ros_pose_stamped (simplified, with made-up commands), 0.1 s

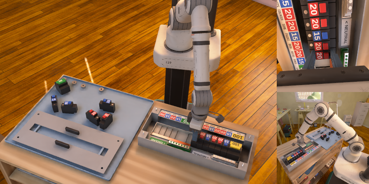R 596 132 873, 0 1 -100, 98 -22 0, 39. Base. Camera 1563 72 2003, -72 -14 -68, -18 98 -2
pose: {position: {x: 0.5963, y: 0.1316, z: 0.8727}, orientation: {x: -0.781, y: -0.624, z: -0.001, w: 0.003}}
gripper: {position: 0.0390}
base: {forward: 0.0000, left: 0.0000, turn_left: 0.000}

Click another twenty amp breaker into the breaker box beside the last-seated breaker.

pose: {position: {x: 0.5965, y: 0.1316, z: 0.8724}, orientation: {x: -0.781, y: -0.624, z: -0.001, w: 0.003}}
gripper: {position: 0.0520}
